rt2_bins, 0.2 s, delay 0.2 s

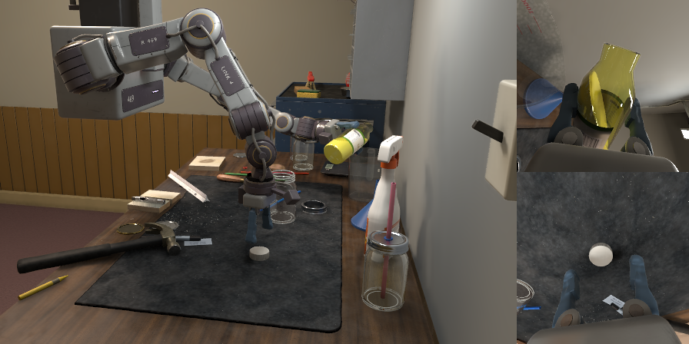R 417 -216 69, 0 0 -100, -26 -96 0, 72. L 624 185 201, 82 -58 0, -19 -28 94, 67. Base. Camera 570 -1164 483, -16 95 -28, 99 17 1

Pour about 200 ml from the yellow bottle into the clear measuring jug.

0 128 128 128 128 128 128 0 129 129 128 113 138 128 51 128 128 128
